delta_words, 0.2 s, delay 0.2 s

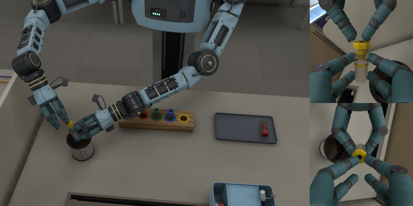R -317 859 661, 44 75 -50, 19 -62 -76, 8, tips 18 -11 130, 19 13 131, -19 14 131, -19 -13 131. L -268 899 645, -88 23 -41, -19 63 76, 17, tips 19 16 130, 19 -17 131, -19 -17 131, -19 16 130. Base. Camera 1052, 0 75 66, 100 0 0

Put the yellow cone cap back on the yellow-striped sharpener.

R left 3 up 4 away 4 tipaway 0 open 34t500481501i500513500m500512500r500487500 L left 1 up 3 away 1 tipaway 0 close 15t500467479i500547460m500546461r500453462 B500500500
